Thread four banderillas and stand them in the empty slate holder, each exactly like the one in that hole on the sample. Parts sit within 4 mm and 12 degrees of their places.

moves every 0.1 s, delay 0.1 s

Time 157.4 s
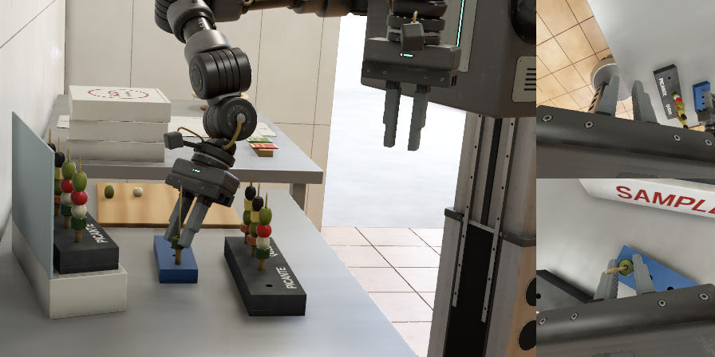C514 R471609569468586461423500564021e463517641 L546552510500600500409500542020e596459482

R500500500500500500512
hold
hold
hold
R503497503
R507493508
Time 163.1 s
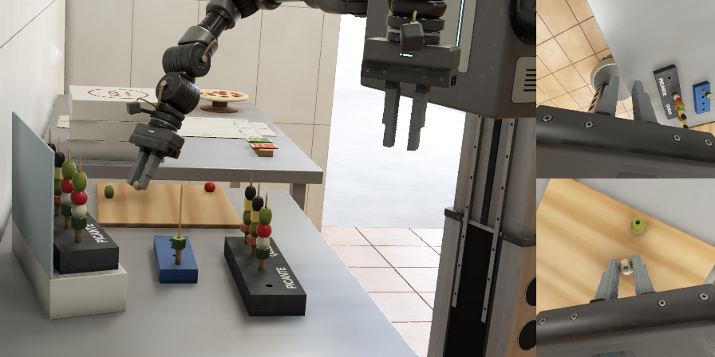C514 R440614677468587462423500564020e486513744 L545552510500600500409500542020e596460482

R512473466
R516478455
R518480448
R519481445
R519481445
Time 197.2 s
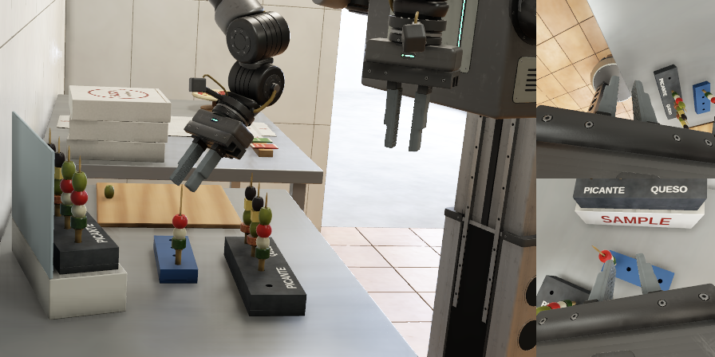C514 R469587584450576458433497574031e464495637 L546553509500600501409499542020e596459482

R458490556502497497500e481497604
R464501561502497497500e491509606
R469511563502497497500e501527608
R472518564502497497500e512533603
R473522566502497497500e521529594
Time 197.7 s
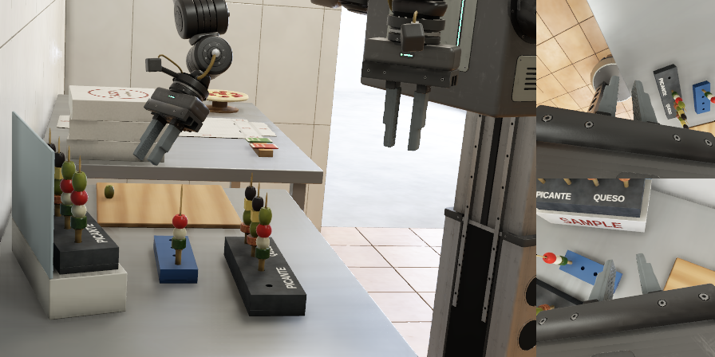C514 R451586611457580459429498571031e456496685 L546552510500600500409500542020e596459482

R474522566502497497500
R475522565502497497500
R475523565502497497500
R475523564503497498500
R475523563503497498500
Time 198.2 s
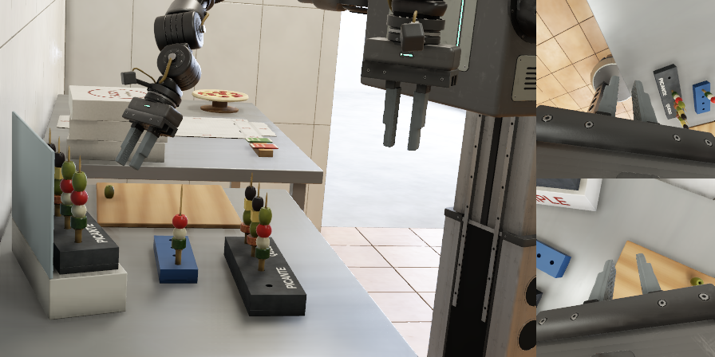C514 R439597643463583459426500567031e468506723 L546552510500600500409500542020e596459482

R476523559502497498500
R478522552502498498500
R482520541502498498500
R486516528
R490513520
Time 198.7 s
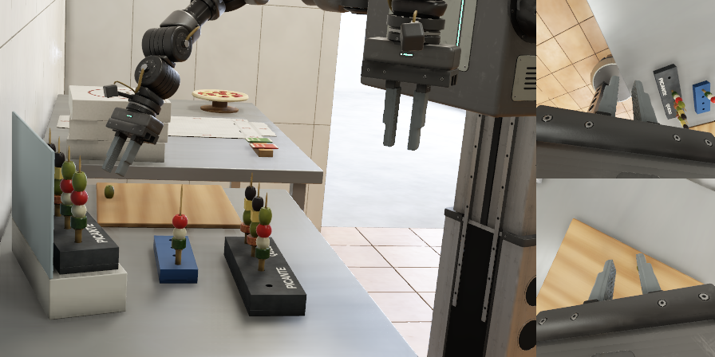C514 R428607667467586461423500564031e478510736 L546552510500600500409500542020e596459482

R495507510
hold
hold
hold
hold
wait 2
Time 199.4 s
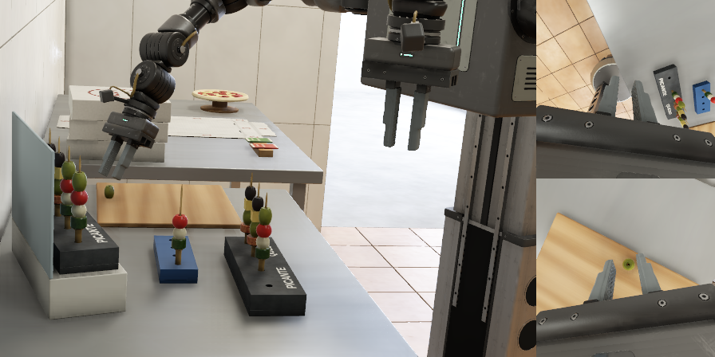C514 R426610671467586461423500564031e479511737 L546552510500600500409500542020e596459482

R500499499
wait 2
R500500500
hold
R500501500
R499505500500500499500
R498511499
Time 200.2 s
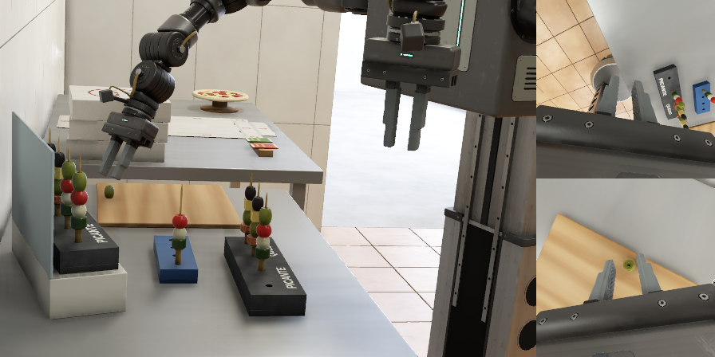C514 R426610671467586461423500564031e479511737 L546552510500600500409500542020e595459482

R498517499
R499521500500500500497
R500520500
R501516501
R500509500
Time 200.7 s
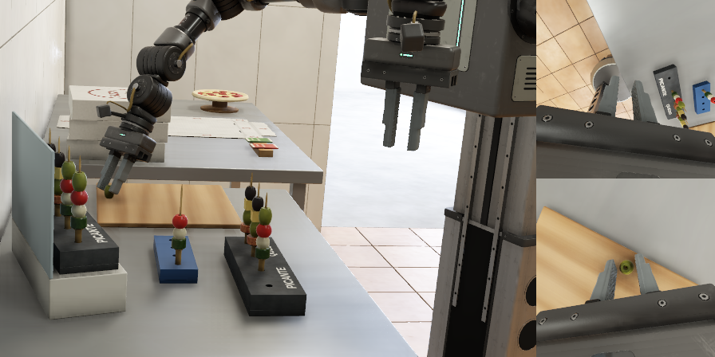C514 R426618671468587461423500564028e476514734 L545552510500600500409500542020e596459482

hold
hold
R500500500500500500497
hold
R500500500500500500497
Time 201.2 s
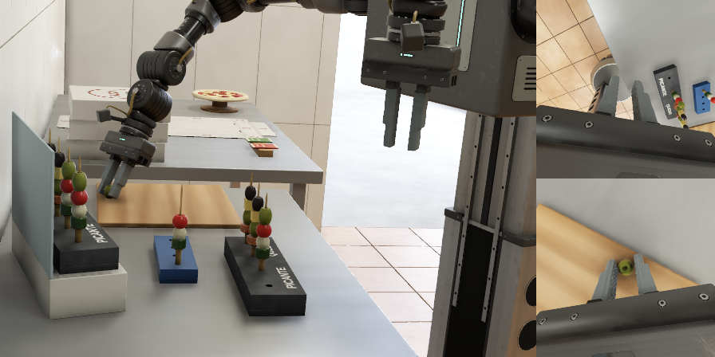C514 R426620671468586461423500564025e476515733 L546552510500600500409500542020e596459482

hold
R500499500500500500497
hold
R501500500500500500497
R501500500
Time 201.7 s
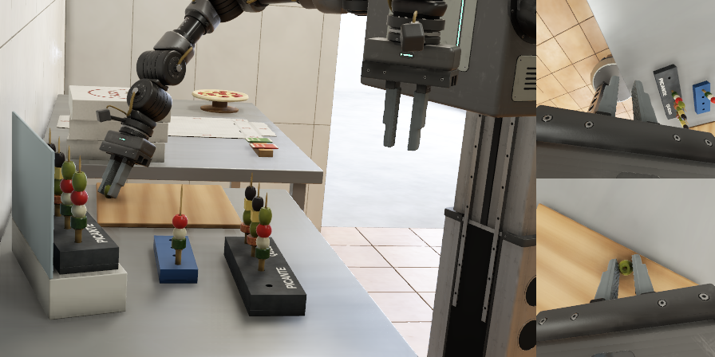C514 R426620671468586461423500564020e476515733 L546552510500600500409500542020e596459482

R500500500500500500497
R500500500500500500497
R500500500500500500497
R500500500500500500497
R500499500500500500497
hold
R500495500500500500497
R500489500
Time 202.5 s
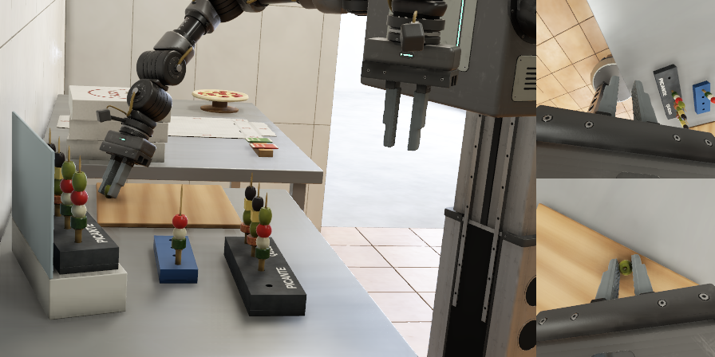C514 R426620671468587461423501564019e476515733 L546552510500600500409500542020e596459482

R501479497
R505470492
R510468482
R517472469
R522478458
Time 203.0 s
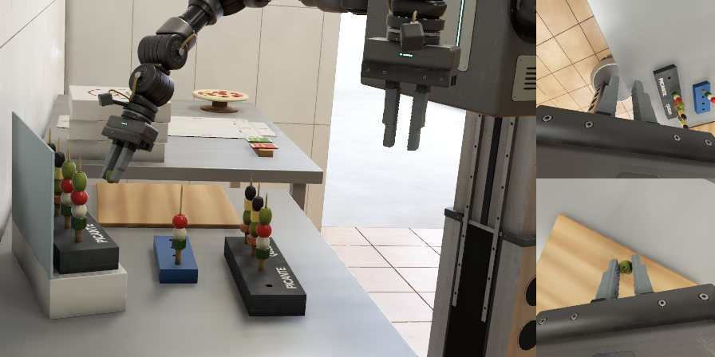C514 R427610668468586461423500564019e478511736 L546552510500600500409500542020e595459482

R525480451
R526480449
R527481449
R527480449e476490464
R527481449
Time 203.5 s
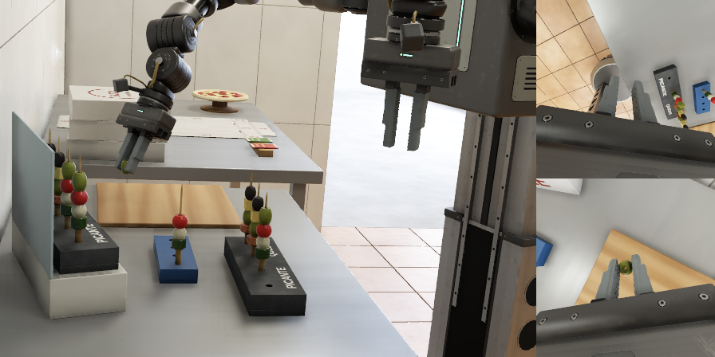C514 R439600646468586461423500564019e471509727 L545552510500600500409500542020e595459482

R527480449
R527481449
R527480450
R527480449e481482436
R527480450e484479430
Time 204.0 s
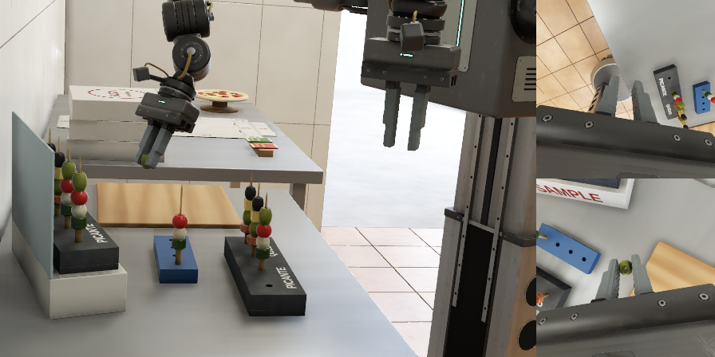C514 R452590621468586461423501564019e460504704 L546552510500600500409500542020e596459482

R528480449e490477428
R528482449501500500500e496479427
R528484448e501482428
R526488450e506484432
R524492454e510487437
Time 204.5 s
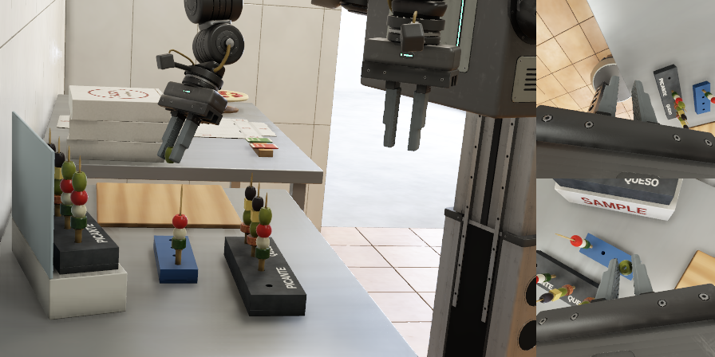C514 R465581597468587462423500564019e456494670 L546552510500600500409500542020e596459482

R521496462
R516497471
R510499483
R504500493
hold
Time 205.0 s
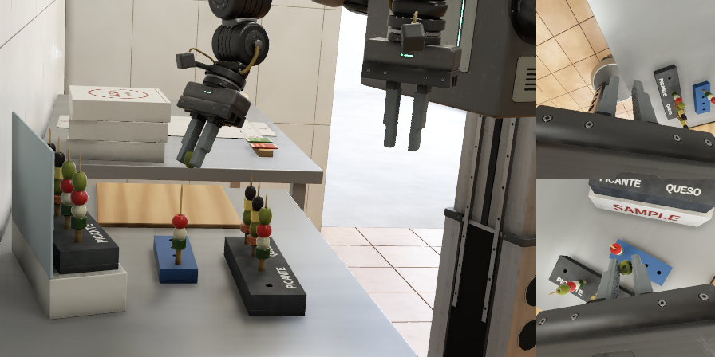C514 R474579580468587462423500564019e460491648 L546552509500600500409500542020e596459482

hold
hold
hold
hold
hold
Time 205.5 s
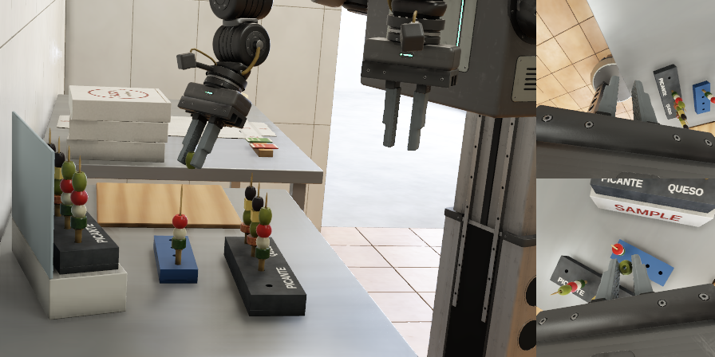C514 R474579580468587462423500564019e460491648 L546552510500600500409500542020e596459482

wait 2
R499500493
R497500485
R495501476
R493502473
R495506478
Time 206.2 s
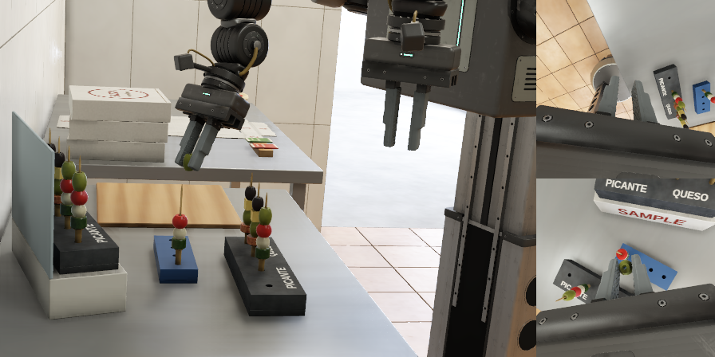C514 R473579575468587462423500564019e461491645 L546552510500600500409500542020e596459482

R496510488
R499514496
R499516500
R500523500
R500529501
